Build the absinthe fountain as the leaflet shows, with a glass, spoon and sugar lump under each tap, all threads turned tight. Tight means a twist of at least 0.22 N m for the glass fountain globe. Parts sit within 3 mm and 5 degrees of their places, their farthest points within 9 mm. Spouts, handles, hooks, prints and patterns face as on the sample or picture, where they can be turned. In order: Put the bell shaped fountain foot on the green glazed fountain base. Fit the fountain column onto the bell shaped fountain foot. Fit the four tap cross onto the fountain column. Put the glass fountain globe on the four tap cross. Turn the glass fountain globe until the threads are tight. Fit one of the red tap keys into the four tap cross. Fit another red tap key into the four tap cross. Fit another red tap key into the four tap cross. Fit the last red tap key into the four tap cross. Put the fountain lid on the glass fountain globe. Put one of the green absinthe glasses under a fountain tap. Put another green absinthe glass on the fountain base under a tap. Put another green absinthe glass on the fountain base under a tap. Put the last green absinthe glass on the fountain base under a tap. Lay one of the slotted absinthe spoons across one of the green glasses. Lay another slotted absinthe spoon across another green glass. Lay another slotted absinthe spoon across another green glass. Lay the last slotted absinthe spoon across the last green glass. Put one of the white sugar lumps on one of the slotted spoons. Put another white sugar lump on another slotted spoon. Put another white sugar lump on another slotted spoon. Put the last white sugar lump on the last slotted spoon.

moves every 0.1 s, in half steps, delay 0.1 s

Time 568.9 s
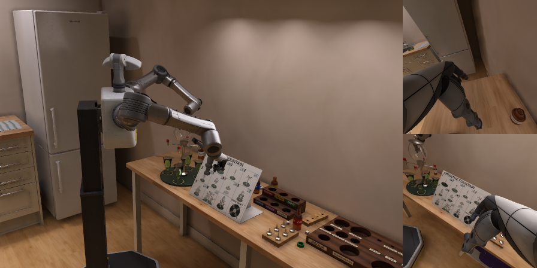C518 R515663620476595519565501576020t516526622i517576624m507547580r489543571e439576567 L475683853518595525580501440073t509510633i516388634m507453580r489456571e427584852

L514514498500506498500t502490501i500507501
L530528497501510496500t502488501i500510501
L546542494501514496500t502490500i500510500
L559554492501518496500t502490500i500510500
L567562491503522493500t502490500i500510500
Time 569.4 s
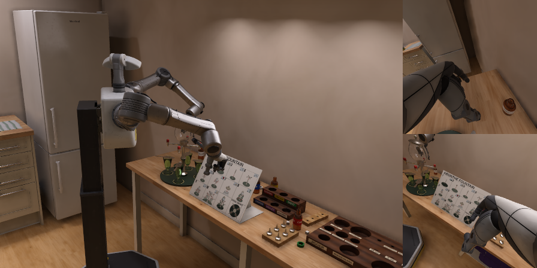C518 R515663620477595519565501576020t516526622i517576624m507547580r489543571e439576567 L484691852522595523574499433052t511495634i516401636m507453580r489456571e433588850

L569564488503524493500t502489500i500510500
L569566488503524493500t502490500i500510500
L569566490503526491500t502490500i500511500
L571568488502526489500t502492500i500511500
L568568484502526489500t501493500i500511500
